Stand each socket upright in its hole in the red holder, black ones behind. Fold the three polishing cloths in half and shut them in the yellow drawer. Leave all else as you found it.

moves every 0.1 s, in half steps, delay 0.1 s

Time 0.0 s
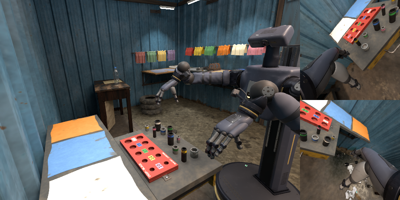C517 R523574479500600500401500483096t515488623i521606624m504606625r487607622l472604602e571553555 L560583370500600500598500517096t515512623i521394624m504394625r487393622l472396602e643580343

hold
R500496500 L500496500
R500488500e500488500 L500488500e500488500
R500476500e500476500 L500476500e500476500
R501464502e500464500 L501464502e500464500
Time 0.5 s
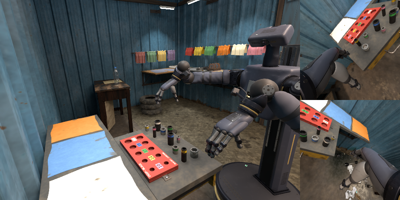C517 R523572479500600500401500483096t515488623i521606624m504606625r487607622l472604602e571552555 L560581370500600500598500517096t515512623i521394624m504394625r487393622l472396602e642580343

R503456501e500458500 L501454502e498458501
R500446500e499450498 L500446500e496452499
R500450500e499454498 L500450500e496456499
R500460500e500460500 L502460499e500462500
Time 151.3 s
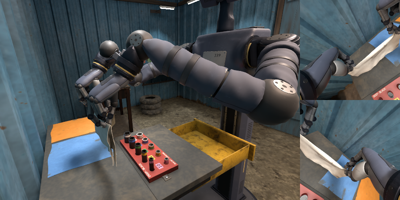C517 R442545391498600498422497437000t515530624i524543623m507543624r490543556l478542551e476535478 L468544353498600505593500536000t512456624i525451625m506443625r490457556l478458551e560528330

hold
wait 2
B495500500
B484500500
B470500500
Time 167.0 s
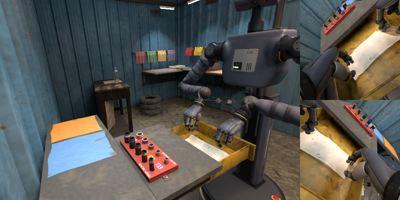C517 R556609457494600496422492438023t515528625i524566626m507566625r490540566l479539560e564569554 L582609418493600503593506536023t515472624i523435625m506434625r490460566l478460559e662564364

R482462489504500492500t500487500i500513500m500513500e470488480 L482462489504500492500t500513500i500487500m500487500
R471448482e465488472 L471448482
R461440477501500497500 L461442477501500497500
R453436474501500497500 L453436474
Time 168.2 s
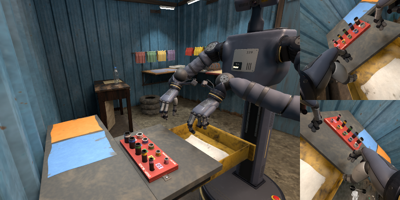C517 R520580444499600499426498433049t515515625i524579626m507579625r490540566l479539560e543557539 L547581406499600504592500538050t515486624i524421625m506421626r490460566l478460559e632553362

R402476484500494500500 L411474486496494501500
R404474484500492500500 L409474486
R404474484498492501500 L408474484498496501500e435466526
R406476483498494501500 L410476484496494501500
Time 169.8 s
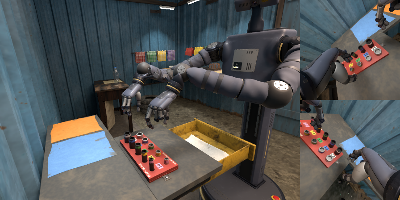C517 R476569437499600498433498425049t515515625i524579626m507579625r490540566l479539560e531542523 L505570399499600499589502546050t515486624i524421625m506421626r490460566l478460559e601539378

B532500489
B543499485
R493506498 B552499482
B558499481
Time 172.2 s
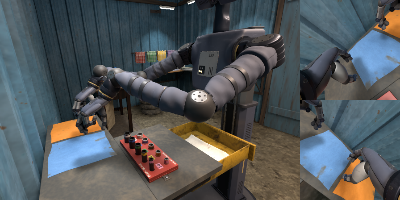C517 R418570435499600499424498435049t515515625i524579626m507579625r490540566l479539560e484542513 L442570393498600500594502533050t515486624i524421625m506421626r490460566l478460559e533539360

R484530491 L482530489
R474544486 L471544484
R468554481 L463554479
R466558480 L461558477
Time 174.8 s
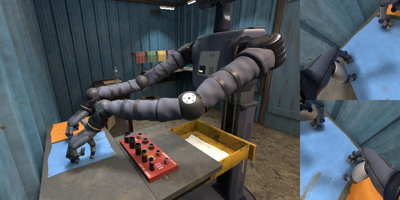C517 R406597428499600499424498435038t514516625i524569626m506570625r490540566l479539560e486546496 L429597386499600500594501533038t514483625i524430626m506430626r490460566l478460559e530543372

Rt501503499i500493499m500495500 Li500506500m500506500
Ri500493499m500495500 Li500506500m500506500
Ri500494500m500495500 Li500506500m500506500
Rm500495500 Li500506500m500506500
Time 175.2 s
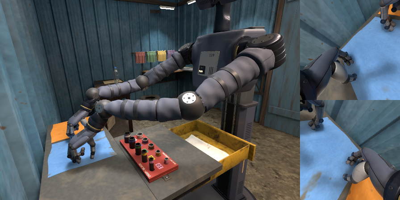C517 R406597428499600499424499435031t515516625i524560625m506564625r490540566l479539560e486546496 L429597386499600500594501533033t515484625i524437626m506436626r490460566l478460559e530543372

Rt500503500i500495500m500495500 Li500506500m500507499
Ri500494500m500495500 Lt500499500i500506500m500507499
Ri499494500m500494500 Li500506500m500501499
Ri499494499m500494500 Li500506500
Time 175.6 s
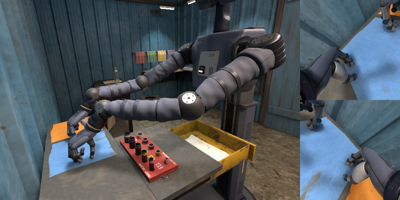C517 R406597428499600499424498435026t514515624i524554626m507559626r490540566l479539560e485546496 L429597386498600500594502533025t515483625i524444626m507443626r490460566l478460559e530543372

Ri499494498m500494499 Li500507499
Rm500493499 Lt500495500i500504499m500501500
Rt501509499m499496498 Lt501486498i499505498m499506498r500500499
Rt501518498i499496499m499495497r500500497l500501498 Lt501478496i498507497m499510497r500500497l501500498
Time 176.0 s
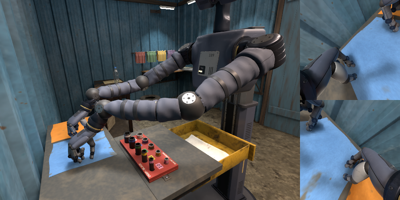C517 R406597428499600499424498435018t514517624i523547624m507553626r490540566l479539560e485546496 L429597386498600500594502533022t515483625i524451625m507441625r490460566l478460559e530543372

Rt502525495i497492497m499493495l501500497 Lt502473493i497508496m499512495
Rt502525494i497491496m499492496r500500497l501500497 Lt500499501i502496502m501500502r500500501l500501501
Rt500501501i501503501m501501503r500500502l500500502 Lt500501502m501500503r500500503
Rt500495502m501502504 Lt500500502l500500502
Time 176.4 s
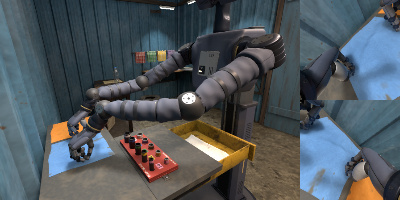C517 R406598428499600499424498435000t515533622i522543623m506545621r490540563l479539557e486546496 L429598386499600500594502533000t515467622i521458623m506452622r490460563l479461558e530543372

Rt500496502m501504503 Lt500498501m500503501
Rt501506499i499497499m500499499r500500499l500500499 Lt500496501m500503500
R500500500t502514496i498493497m499496497r500500497l501500497 L500500500t500495500m500503500
Rt502519494i497491496m499493496 Lt500494500
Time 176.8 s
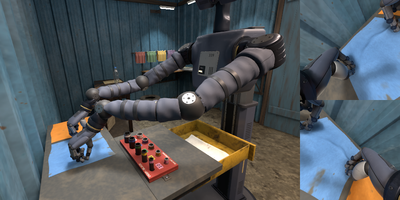C517 R406598428499600499424498435000t515533623i523546624m506547624r490540566l478539560e486546496 L428598386498600499594502533000t515466624i524453625m507451626r490460566l479461560e530543372

Rt502517494m499493496r500500497l501501497 Lt500493500
Rt502516494r500500497
Rl500500498 Lt500492500
Rm500494497r500500497l500500498 Lt500491499
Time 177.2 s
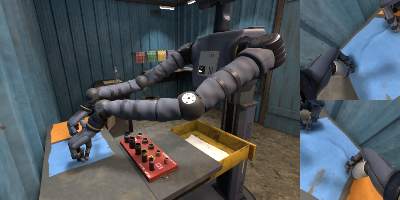C517 R406598428499600499424498435000t515539622i524545624m505545623r490540562l479540556e486546496 L429597386498600500594502533000t515463626i524453625m507453626r490460566l479461560e530543372

Rl500500498 Lt500490498
Rt502515494r500501497l500501498 Lt501486495i498505498m499506497r500500499l500500499
Rt502516494l500501498 Lt502477492i496509497m498510495r500500497l500500497
Rm498493497l500501498 Lt503473489i496511495m498512493l501500497
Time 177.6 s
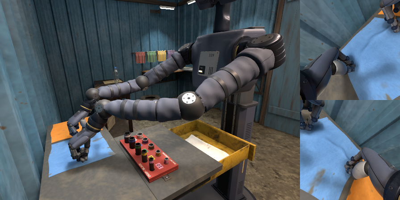C517 R406598428499600499424498435000t516539622i524545624m507545623r490540559l479540553e486546496 L429597386499600500594502533000t515460626i524452625m507452626r490460566l479461559e530543372

Rr499501498 Li496511495r500500497
Rl500501499 Lt503475490r500500497l501499498
Ll501500498
R500498500r500502499 L500498500r500500497l500500498
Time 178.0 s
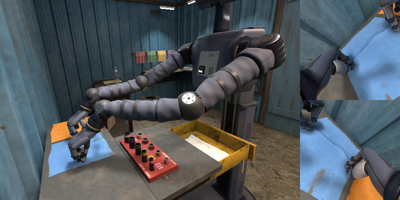C517 R406598428499600499424498435000t516539623i524545624m507544624r490541556l478542551e486546496 L429598386499600500594502533000t516455625i525452625m506454625r490460562l479460556e530543372

R500494500 L500494500r500500497l500500498
R500488500 L500488500l500500498
R500488500 L500488500r500499497l500499498
R500490500t501514495i497494497m498496497 L500490500t502481492i496509496m499507496r500499498l500500499
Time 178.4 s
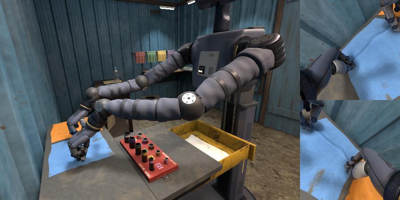C517 R406596428499600499424498435000t516539623i524545624m507544624r490543556l478542551e485546496 L428596386498600500594502533000t516455625i525452625m506454625r490460559l479460553e530543371

Rt500500499i501507501m500508500r500499503l500500501 Lt500498498i500497500m501492500r500500502l500500502
Rt499481501i503525503m501529503r500497505l501498505 Lt500518501i500477502m501472502r500501504l500501504
Rt499471502i502533502m501537503r500499507 Lt501531501i500467500m502465501r500500508
Ri501530501m500529502r500499504l500499504 Lt500533501i499475500m501476501
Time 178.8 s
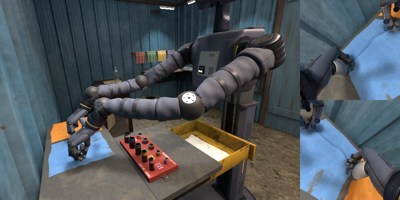C517 R406595428499600499424498435014t515531623i526559626m507561626r490541559l478541554e485546497 L428595386498600500594502533007t516461625i525440627m506439626r491460561l479461555e530543371

Ri498517499m499516499r500500502l500500502 Lt499522499i498484498m501485499r499499503l500500502
Rr500500502l500500502 Li499494499r499500501
Rr500500502 Lr500500501l500500502
Rr500500502l500500502
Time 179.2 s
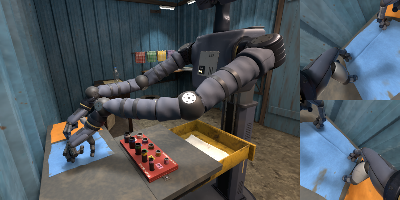C517 R406595428499600499424498435057t514510625i524583626m506583626r490541563l478540557e485546497 L428595386498600500594502533056t515489625i524417625m507417625r490460565l478461558e530543371

Rt501500500r500500502 Ll501500502
Rl500499501
Rr500499501
hold
Rl501500500
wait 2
R497500497 L497500499
R492502494502500499500 L495502497501500497500
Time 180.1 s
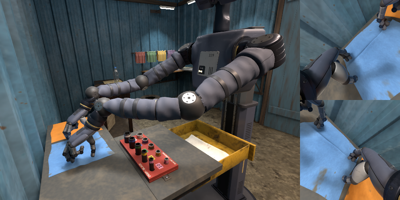C517 R406595428499600499424498435058t515510625i524583626m506584625r490540566l479539559e485546497 L428595386498600500594502533058t515490624i524417625m507417625r490459566l479461560e530543371

R492504494 L495506497
R495508497 L497508499
R497508499 L499510498
R499508498 L500508500
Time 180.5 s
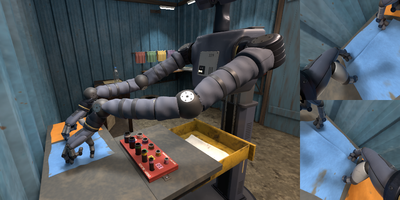C517 R404597427499600500424499435058t515510625i524583626m506584625r490540566l479539559e485545494 L428597385500600500594500533058t515490624i524417625m507417625r490459566l479461560e529542373

R500508500 L500508500
R501510502 L500508500
hold
Ri500500499
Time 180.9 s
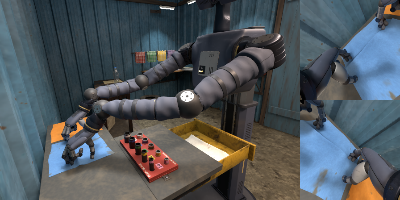C517 R404597427499600499424498435058t515510624i524583626m506584625r490540566l479539559e485545493 L428598385499600500594501533058t515490624i524417625m507416625r490459566l479461560e529542373

R500508500 L500508500t501500500m499500500
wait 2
Rt500504500i500495500m500496500 Lt501496500i500505500m500504500
Rt500505500i500494501m500495500 Lt501495500m500505500
Li500505500
Ri500495500m500495500 Lt501495500i500505500m500505500
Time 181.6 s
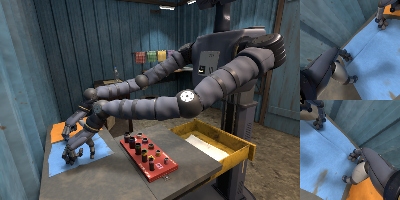C517 R405597427499600499424499435055t515511624i524580625m506582626r490540566l479539559e485545493 L428598385499600500595501533056t514489624i524420625m506417625r490459566l479461560e529542374

Ri500495500m500495500 Li500505500m500505500
Rt500505500i500495500m500495500 Li500505500m500505500
Ri500495500m500494500 Lt501500500i500505500m500505500
Ri500494500m500494500 Li500505500m500505500
